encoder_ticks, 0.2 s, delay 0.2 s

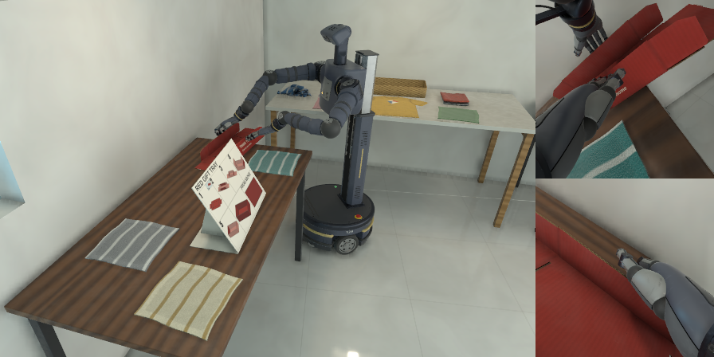R joints 87 6 -108 61 50 -60 103, 719 -3 824, 17 17 -97, 91 -40 9, 0, tips 64 96 80, 23 80 105, 5 84 111, -13 73 106, -32 68 91. L joints 66 51 -84 116 43 -49 42, 517 113 813, 10 -7 -99, -82 56 -12, 29, tips 56 -104 74, 26 -141 100, 5 -154 102, -18 -144 97, -40 -121 88. Torso joints 615. Base. Camera 920 1997 1703, -19 -85 -50, -97 23 -1
3036,2113,821,2747,2613,1369,3215,0,64,96,80,23,80,105,5,84,111,-13,73,106,-32,68,91,2797,2630,1096,3372,2538,1488,2526,29,56,-104,74,26,-141,100,5,-154,102,-18,-144,97,-40,-121,88,615,0,0,2048

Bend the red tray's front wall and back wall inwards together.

3023,2102,832,2668,2643,1398,3141,0,64,96,79,23,80,105,5,84,112,-13,78,106,-32,68,91,2767,2671,1098,3412,2501,1507,2544,28,56,-104,74,27,-143,97,5,-152,103,-18,-144,98,-40,-123,85,615,0,0,2048
